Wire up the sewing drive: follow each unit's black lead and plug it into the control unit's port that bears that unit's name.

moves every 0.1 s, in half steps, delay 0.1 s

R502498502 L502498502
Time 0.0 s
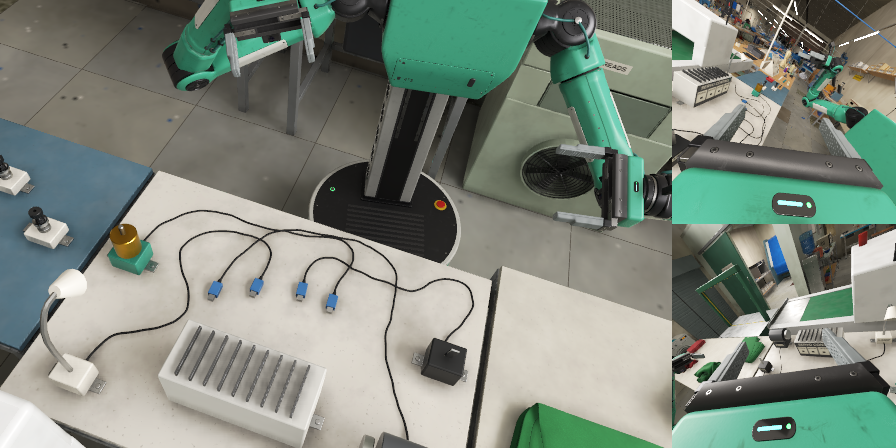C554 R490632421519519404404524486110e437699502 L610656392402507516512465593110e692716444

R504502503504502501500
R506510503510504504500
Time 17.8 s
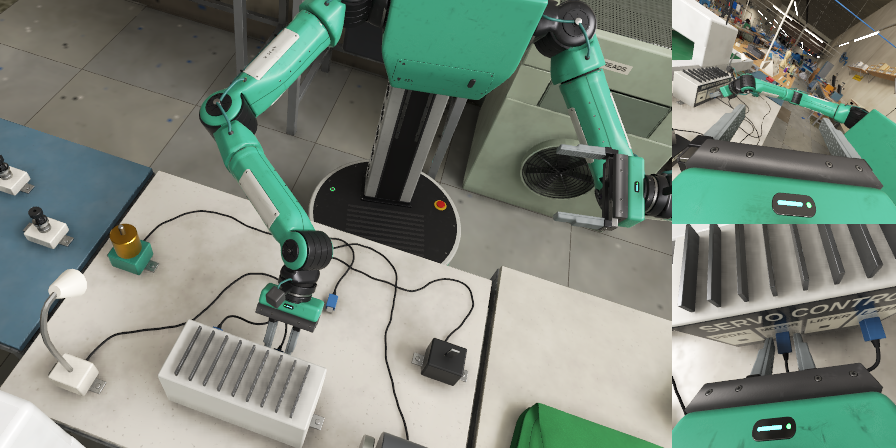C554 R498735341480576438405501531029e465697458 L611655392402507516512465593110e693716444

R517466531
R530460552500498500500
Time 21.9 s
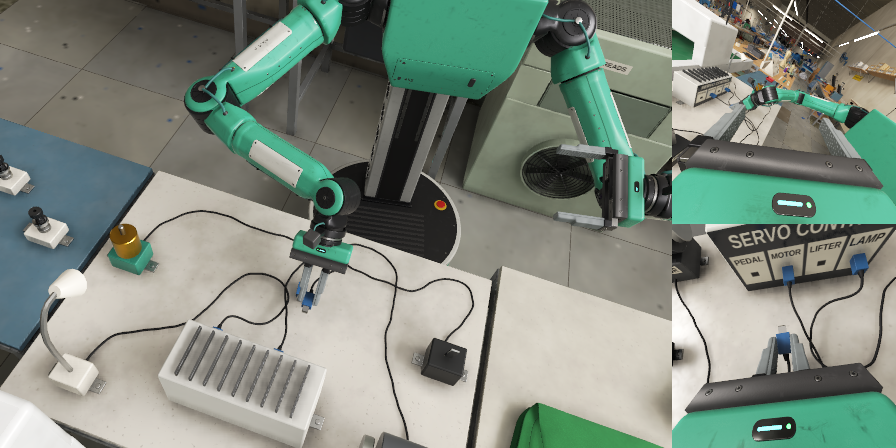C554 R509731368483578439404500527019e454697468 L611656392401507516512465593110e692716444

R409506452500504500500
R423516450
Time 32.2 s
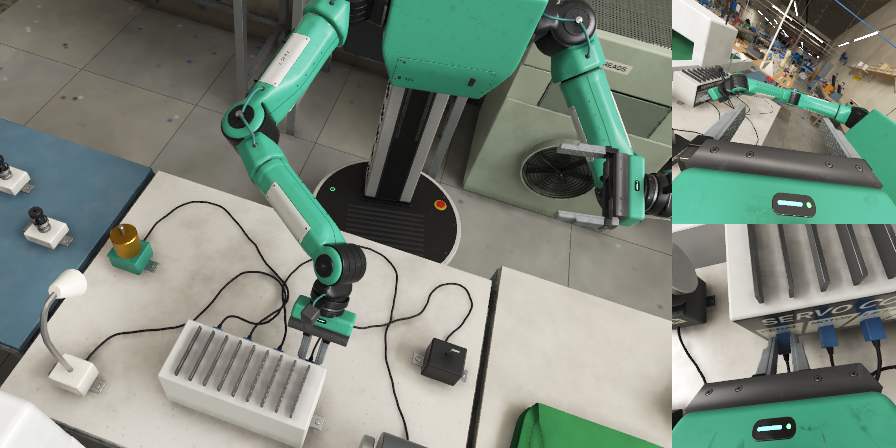C554 R513735335481579442405500531019e477696449 L611655392402507516512465593110e692716444

R491498480
hold
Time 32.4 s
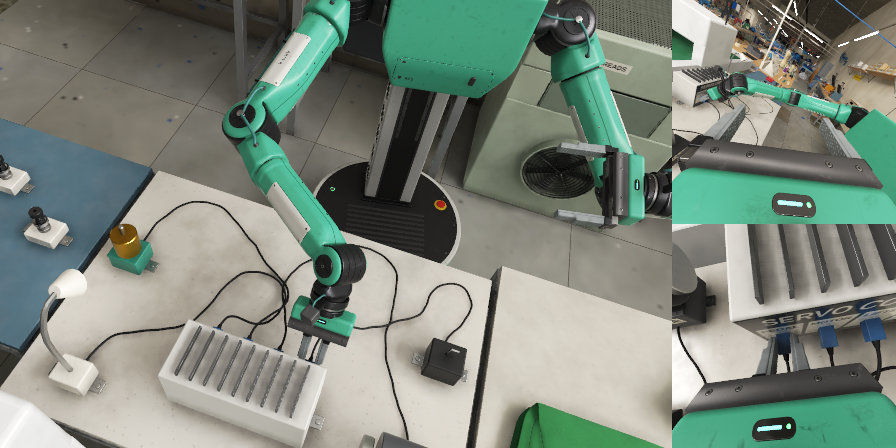C554 R513735335481579442405500531019e477696449 L611655393402507516512465593110e692716444

R492498488
R495498495
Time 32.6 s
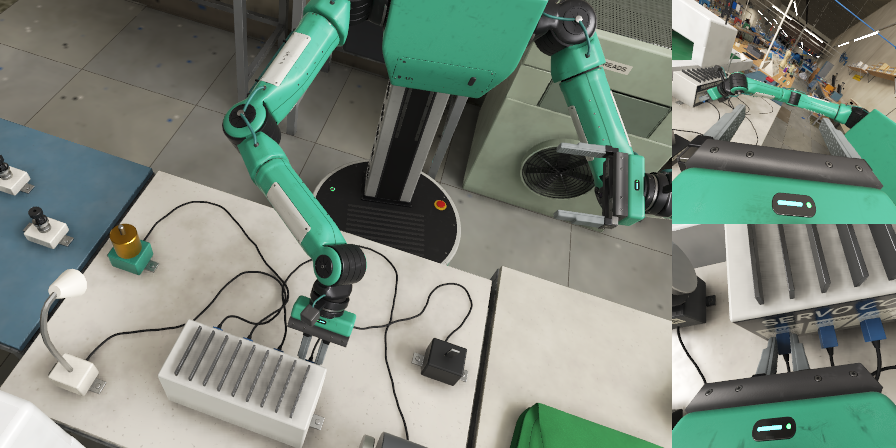C554 R513735335481579442405500531019e478696448 L611655392402507516512465593110e692716444

R498498502
R499498506
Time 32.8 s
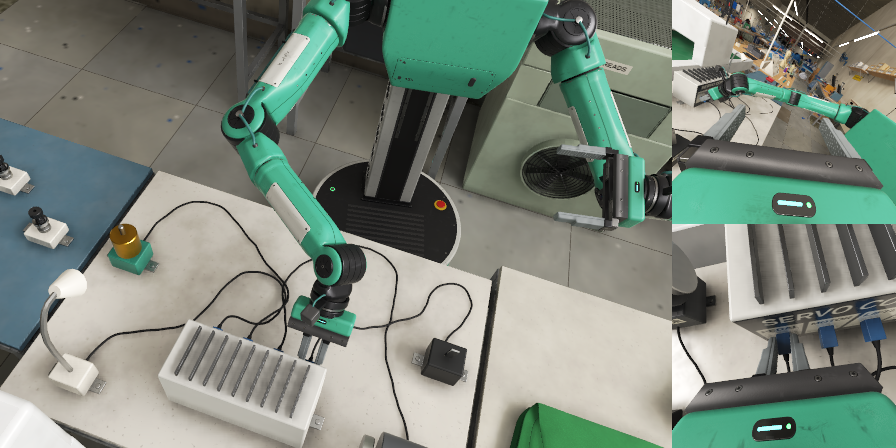C554 R513735335481579441405500531019e477696449 L611656392401507516512465593110e692716444

R501498506
hold
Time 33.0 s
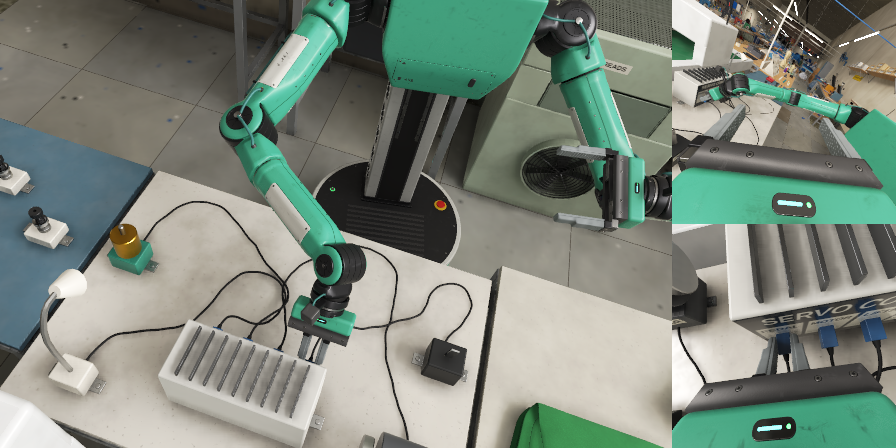C554 R513735335481578441405500531019e476696449 L611656391401507516512465593110e692716444

hold
hold
R499498504500500500510
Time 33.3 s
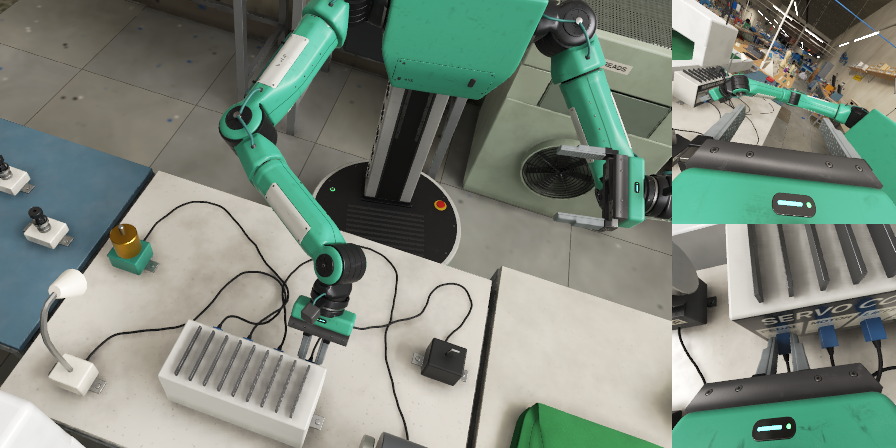C554 R513735335481578440405500531019e476696449 L611656392401507516512465593110e693716444

R500496502
R501488506
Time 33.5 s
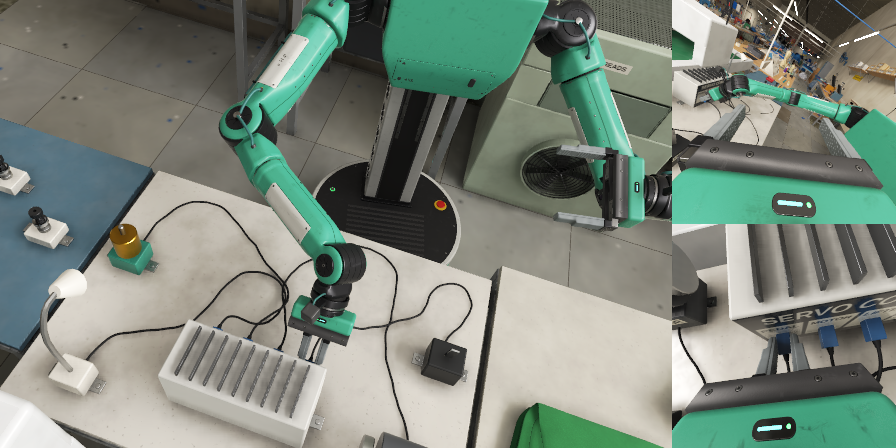C554 R513735336481578440405500531029e476696450 L611656392401507516512465593110e693716444

R504478515
R507462530
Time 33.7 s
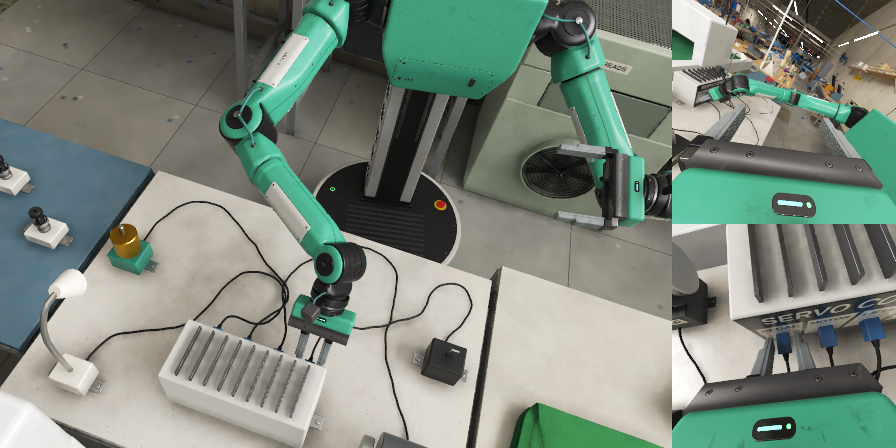C554 R513734336481578440405500531029e476696450 L611655392401507516512465593110e693716444

R513446545500500500540
R520434562500500500540
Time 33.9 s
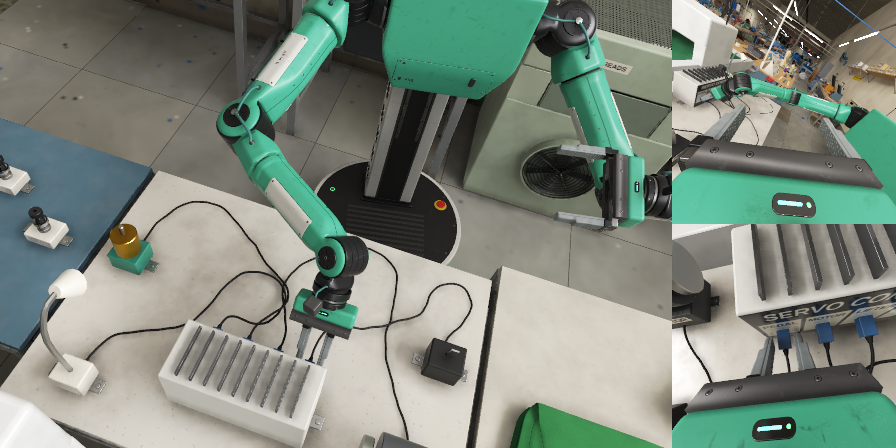C554 R513731339480578440405500531029e474695450 L611656392401507516512465593110e693716444

R522430571500500500520
R524428575
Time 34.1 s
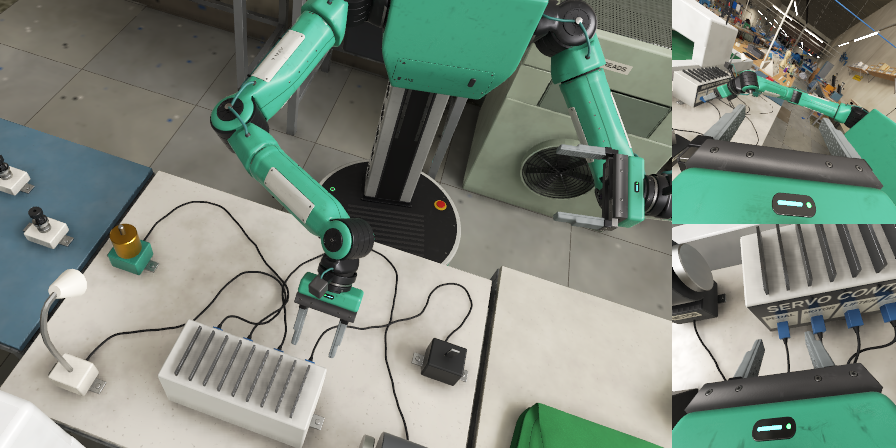C554 R516723347480578440405500531070e469693453 L611656392402507516512465593110e693716444

R523430577
R522440573
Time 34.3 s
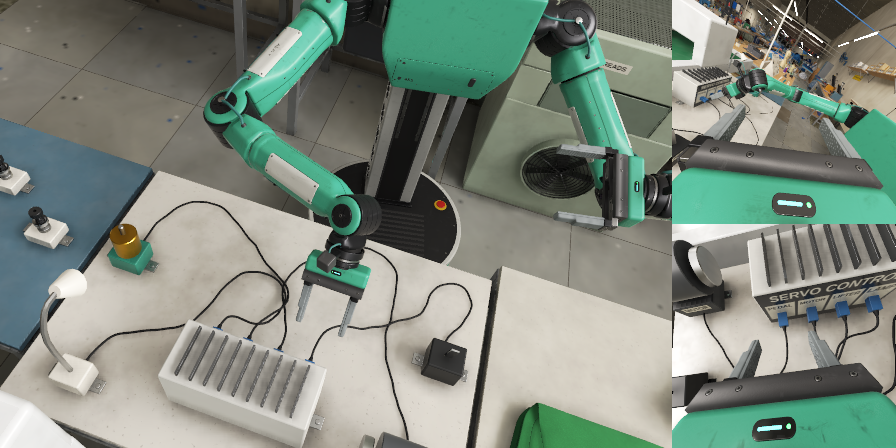C554 R518717352481577440405500531070e467692454 L611655392402507516512465593110e693716444

R520450562
R515464545
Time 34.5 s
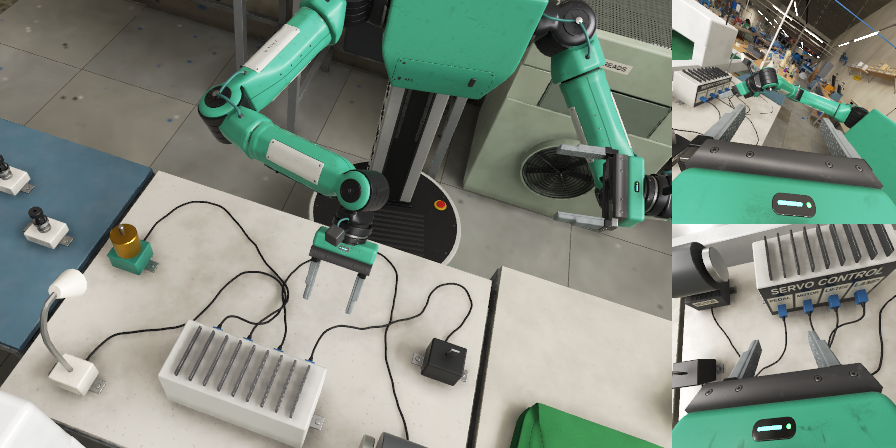C554 R520711360480577440405500531070e465690455 L611655392402507516512465593110e693716444

R509474528
R504488515
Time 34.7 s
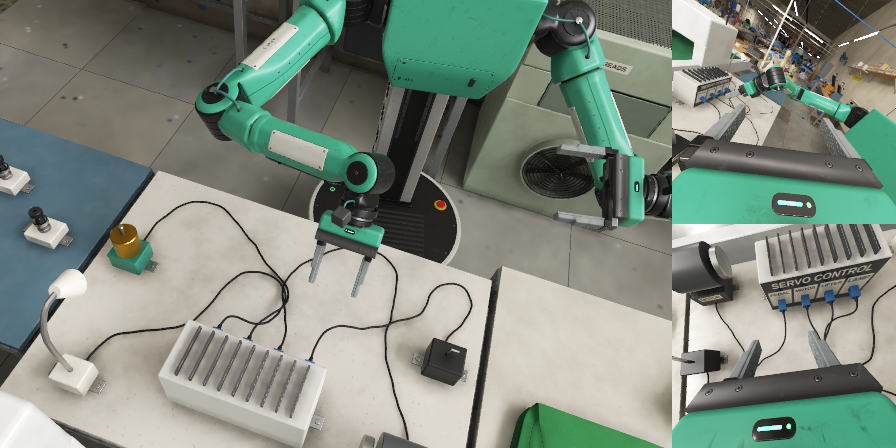C554 R522707365481577440405500531070e464689456 L611655392402507516512465593110e693716444

hold
hold
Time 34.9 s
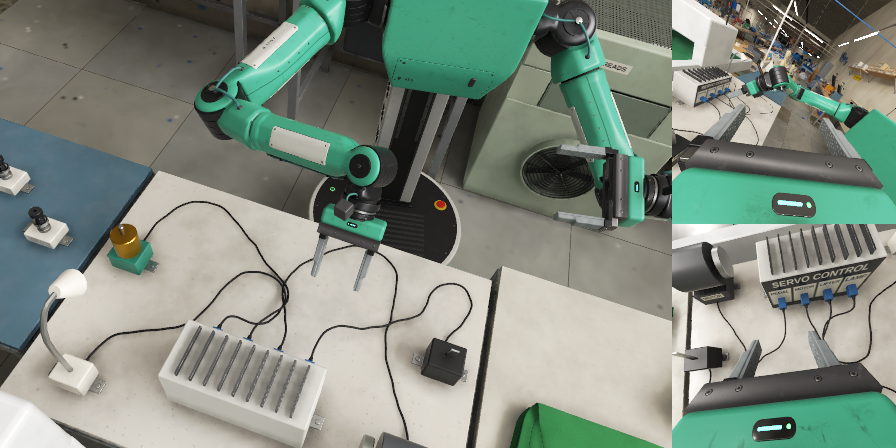C554 R522705367480578440405500531070e463689456 L611656392402507516512465593110e692716444

hold
hold
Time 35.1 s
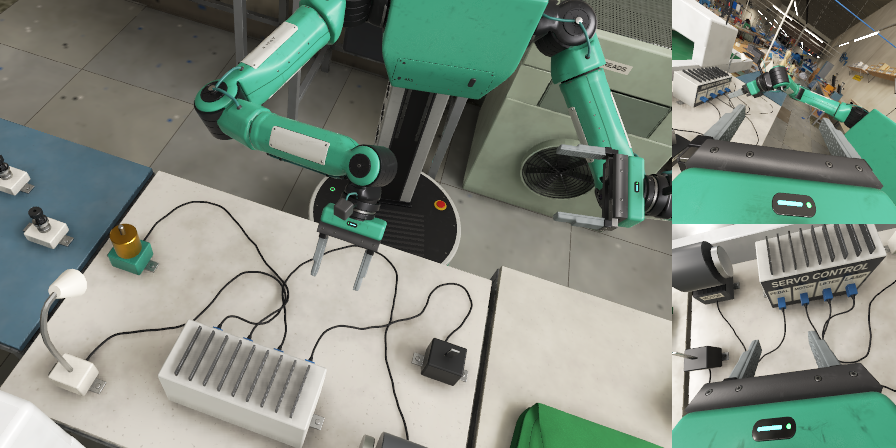C554 R522705367480578440405500531070e463689456 L611656392402507516512465593110e692716444

hold
hold
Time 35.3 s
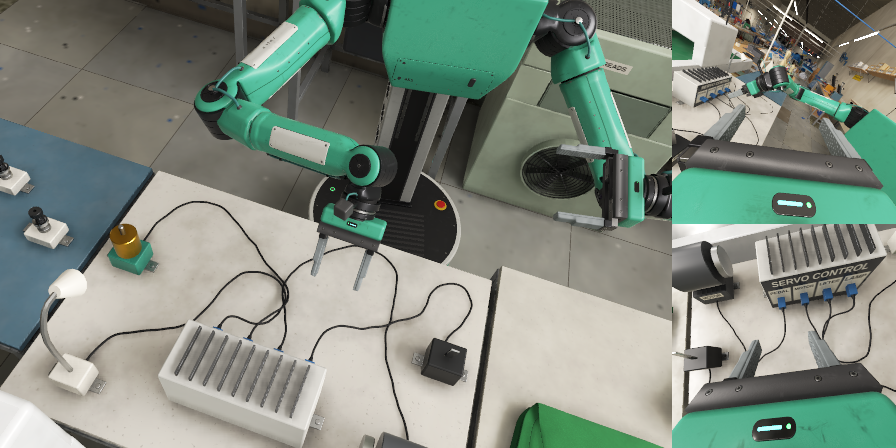C554 R522705367480578440405500531070e463689456 L611656392402507516512465593110e692716444

hold
hold
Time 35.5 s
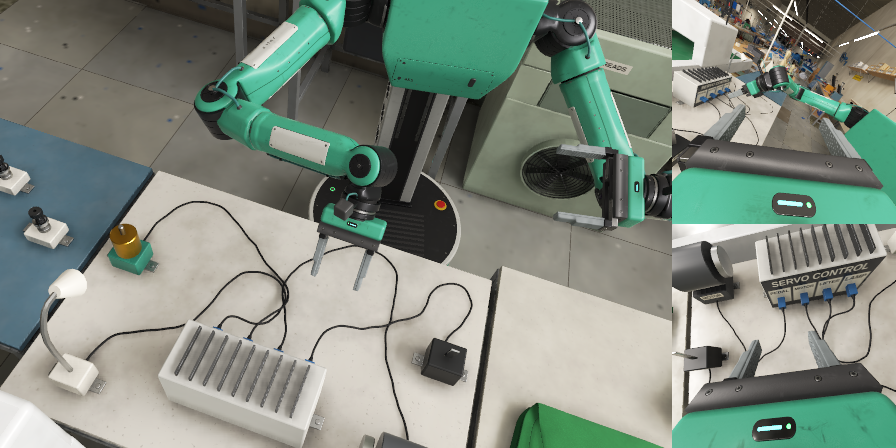C554 R522705367480578440405500531070e463689456 L611656392402507516512465593110e693716444

hold
hold
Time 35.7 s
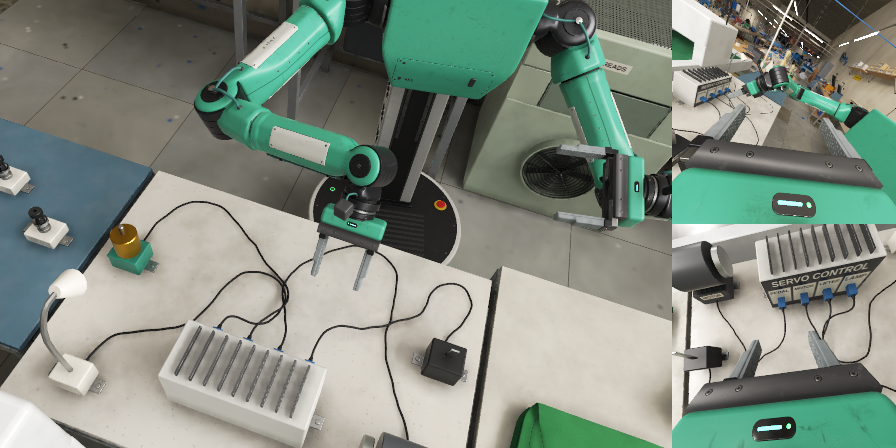C554 R522705367480578440405500531070e463689456 L611656392402507516512465593110e693716444

done
